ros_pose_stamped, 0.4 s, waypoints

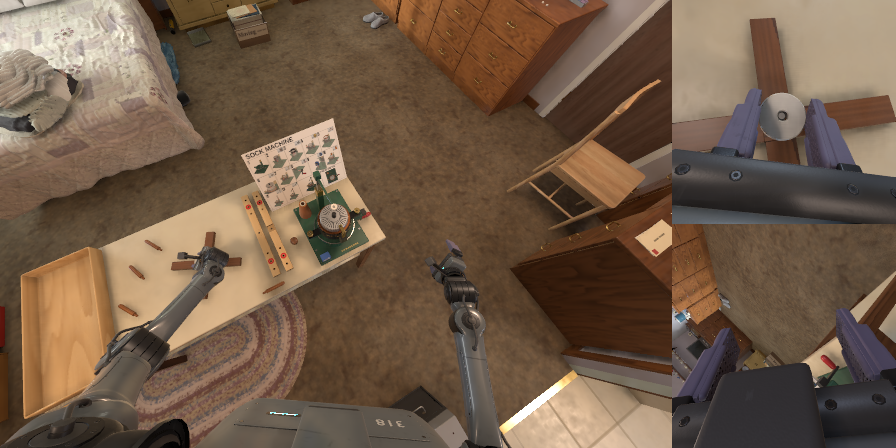R 437 -369 204, 72 -12 -69, -62 34 -71, 94. L 376 591 77, 7 72 -69, 99 -14 -5, 42. Base. Camera 216 4 1013, 36 2 -93, 7 -100 0
right_pose: {position: {x: 0.4370, y: -0.3689, z: 0.2042}, orientation: {x: -0.505, y: 0.767, z: -0.271, w: 0.289}}
right_gripper: {position: 0.0940}
left_pose: {position: {x: 0.3756, y: 0.5914, z: 0.0772}, orientation: {x: -0.702, y: -0.595, z: -0.281, w: 0.271}}
left_gripper: {position: 0.0422}
base: {forward: 0.0000, left: 0.0000, turn_left: 0.000}

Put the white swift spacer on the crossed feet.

right_pose: {position: {x: 0.4370, y: -0.3692, z: 0.2040}, orientation: {x: -0.504, y: 0.768, z: -0.272, w: 0.287}}
left_pose: {position: {x: 0.3767, y: 0.5883, z: 0.0690}, orientation: {x: -0.702, y: -0.595, z: -0.282, w: 0.271}}
left_gripper: {position: 0.0322}
base: {forward: 0.0004, left: -0.0002, turn_left: 0.001}
